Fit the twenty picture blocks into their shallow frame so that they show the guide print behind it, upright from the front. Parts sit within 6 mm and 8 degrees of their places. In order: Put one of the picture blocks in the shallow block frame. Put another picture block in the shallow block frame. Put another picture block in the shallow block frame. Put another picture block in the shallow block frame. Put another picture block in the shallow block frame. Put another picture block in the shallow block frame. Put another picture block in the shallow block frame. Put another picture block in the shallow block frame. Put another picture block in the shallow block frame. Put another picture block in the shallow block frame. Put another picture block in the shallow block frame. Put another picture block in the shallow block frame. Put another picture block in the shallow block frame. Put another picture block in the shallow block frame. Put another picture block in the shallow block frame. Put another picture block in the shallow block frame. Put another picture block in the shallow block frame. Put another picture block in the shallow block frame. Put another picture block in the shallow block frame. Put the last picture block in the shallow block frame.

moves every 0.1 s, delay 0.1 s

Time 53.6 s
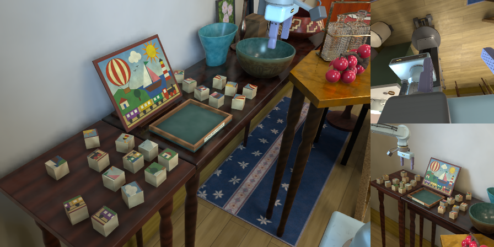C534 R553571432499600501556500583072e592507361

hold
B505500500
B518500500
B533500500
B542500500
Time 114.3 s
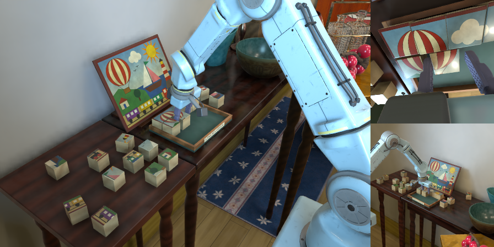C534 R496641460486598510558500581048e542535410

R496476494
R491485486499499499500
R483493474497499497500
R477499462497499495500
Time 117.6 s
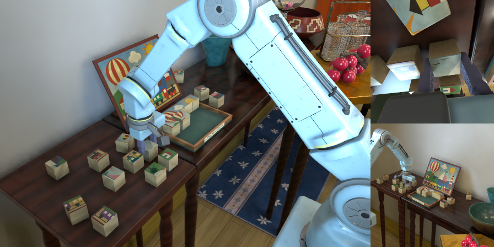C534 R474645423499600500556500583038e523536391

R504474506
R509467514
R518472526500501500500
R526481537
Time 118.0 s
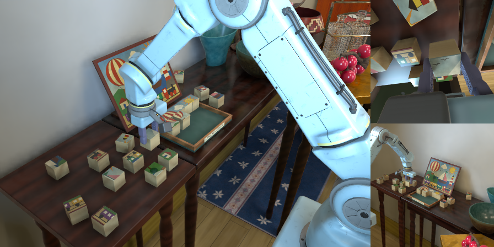C534 R477633427499600501556500583038e530531392

R532491546499501500500
R534497550
R535501551500501500500
R534502549
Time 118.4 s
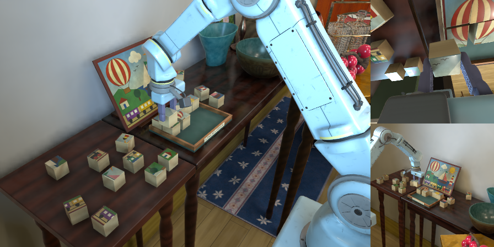C534 R491630448499600500557501582038e538532402

R533503546500501500500
R529503541
R522502530500501500500
R513501518
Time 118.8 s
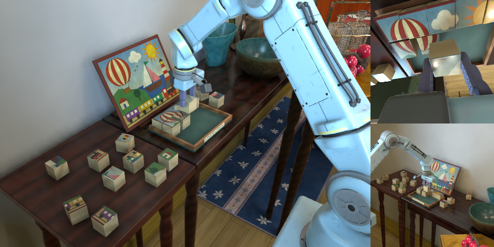C534 R503631465499600500558501582038e543535411

R505500508
hold
hold
hold
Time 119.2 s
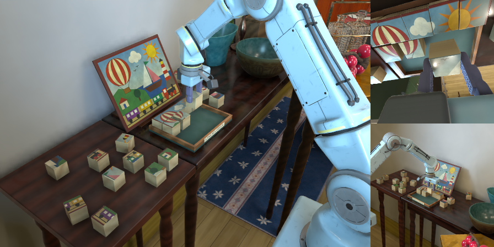C534 R506631471499600500558501581038e545537413

hold
R500504499
R500509498
R500515499
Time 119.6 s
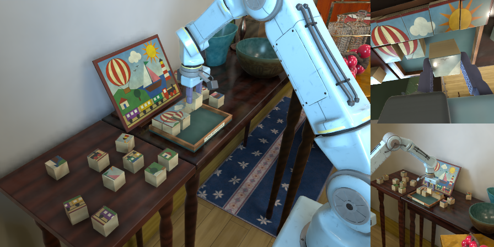C534 R507632470499600500558501581038e544537413

R499519500
R498520499
R497518497
R494513495
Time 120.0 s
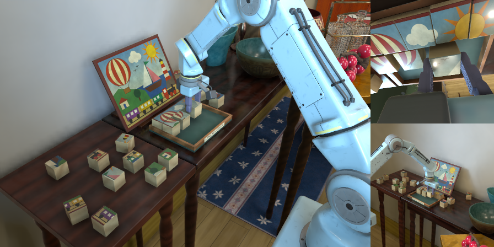C534 R506640470499600500558501581038e543540416

R492508495
R492504495
R495503496
R497502498
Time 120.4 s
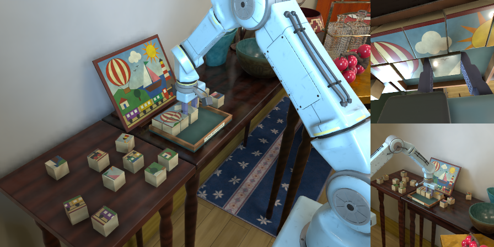C534 R503644468499600500558500581038e540542416

hold
hold
R500500500500500500500
R500500500500500500510
hold
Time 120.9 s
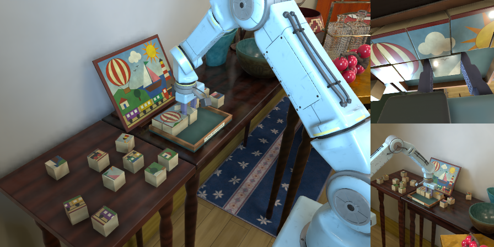C534 R502644467500600500558500581038e539542416

hold
hold
R500499500
R500493500
R500485500
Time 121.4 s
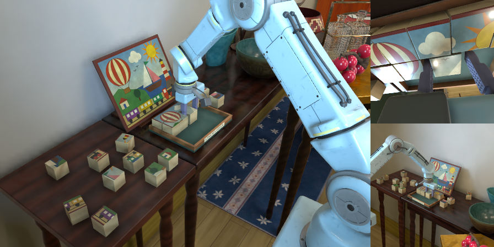C534 R502644467500600500558500581048e540541415

R500474500
R499466499
R496466494
R490471486
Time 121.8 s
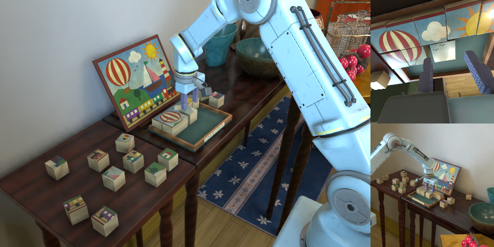C534 R502633467499600500558500581048e542537412

R481483472500499500500
R473493459500498500500
R468499451500498500500
R467500450500498500500
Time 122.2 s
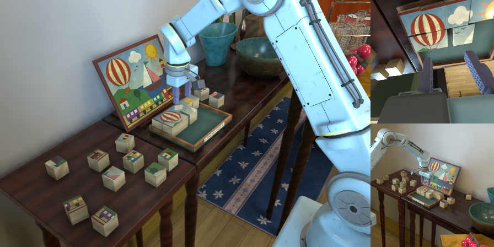C534 R495625455499600500557500582048e540531403

R466500449500498500500
R465500447500498500500
R466501448
R466502449500498500500
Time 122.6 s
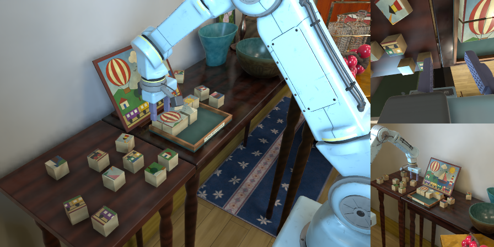C534 R478625429499600500555500584048e532528389

R465509448
R466516448500498500500
R468521450
R470523454500499500500
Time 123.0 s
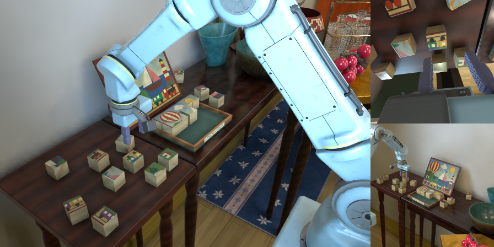C534 R465629409499600500553500585048e525530381

R478519467
R486512480500499500500
R495504492
hold
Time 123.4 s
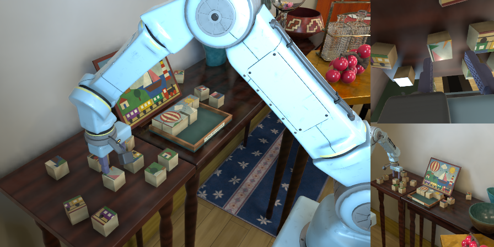C534 R456637394500600501552500586048e517535375

R500500500
hold
R500501500
R500504500
R500508500
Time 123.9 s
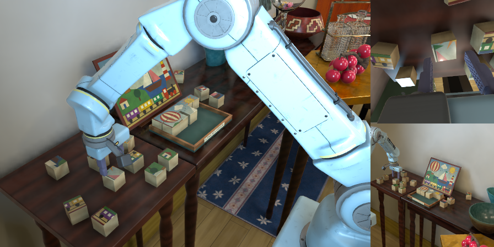C534 R455637393499600500551500586048e516535374

R500515500
R500519500
R501516500
R501510501
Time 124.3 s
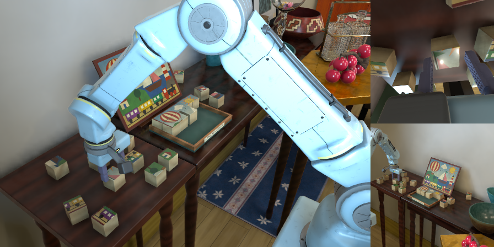C534 R455643393500600500551500586048e514538375

R500504501
R500501501
R500500500
hold
R500500500500500500460
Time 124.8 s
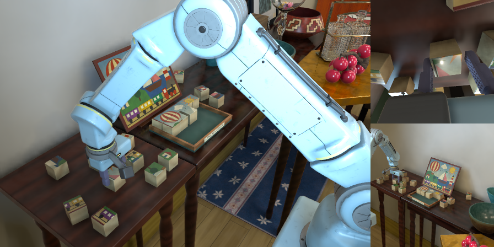C534 R456646393499600500551500586048e513540376

R500500500500500500460
R500500500500500500460
R500500500500500500490
R500500500500500500490
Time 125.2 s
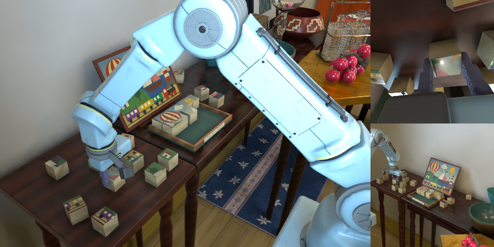C534 R456646393499600500552500586039e513540376

R500500500500500500490
R500499500
R500493500
R500485500
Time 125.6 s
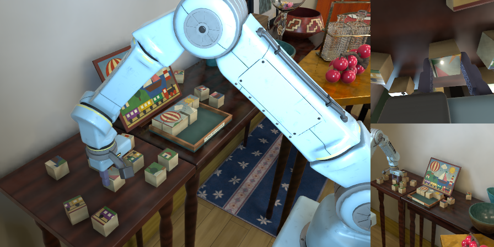C534 R456646393500600500552500586038e513540376

R501474502
R503467504
R508472512
R514482522499501500500
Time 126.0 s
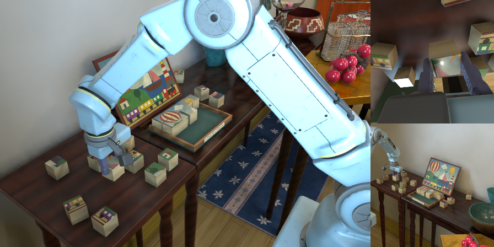C534 R456635394499600501552500586038e518534375

R523491534
R530497543500501500500
R533500547
R535500551500502500500
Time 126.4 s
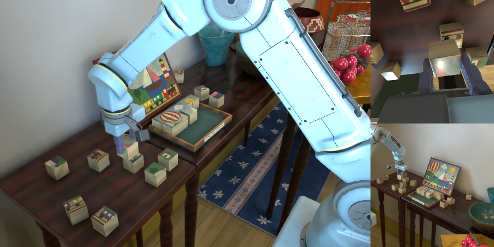C534 R465630408499600500553500585038e525530381

R535499550500502500500
R536500551
R536500552500502500500
R535500552
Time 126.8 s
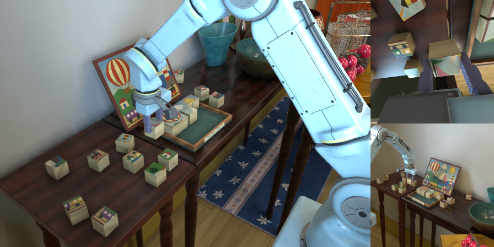C534 R482630434499600500554500584038e535530395

R535500551500502500500
R536501551
R536501552500501500500
R534501549500502500500
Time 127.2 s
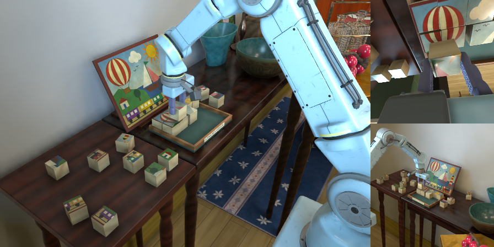C534 R496630454499600500556500583038e540532404

R530502543
R525503538501501500500
R518502526
R510501515
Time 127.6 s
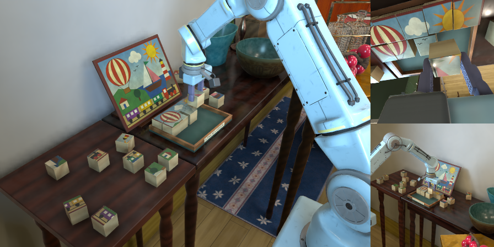C534 R510631476499600500558500581038e547538416

R504500506
hold
R500500500
hold
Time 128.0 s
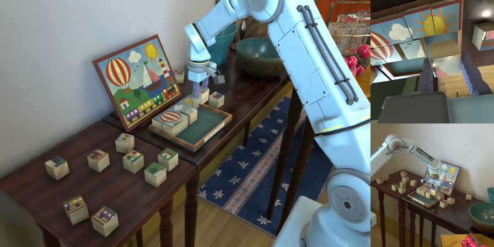C534 R512631478499600500558500581038e547539417

R500501500
R501503499
R501507499500501500500
R500514499
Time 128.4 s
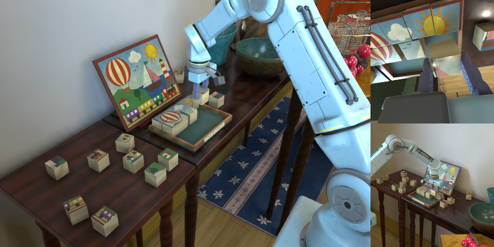C534 R512633478499600500559500581038e547539418

R500519500
R499520499
R497518498
R494513496
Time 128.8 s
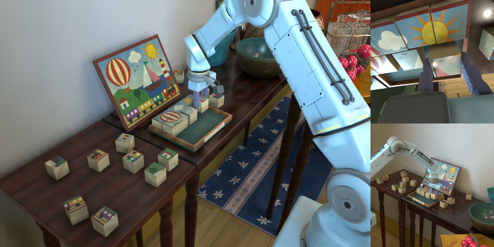C534 R512640478499600500559500581038e546542420

R493508495
R493505496
R494503497
R497501498
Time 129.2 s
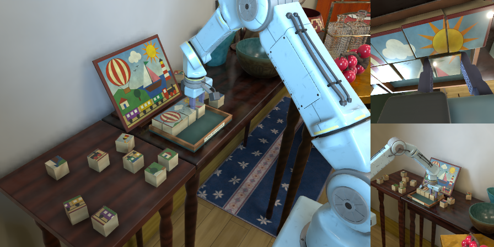C534 R509644476499600500559500581038e543544420

hold
hold
hold
R500500500500500500510
hold
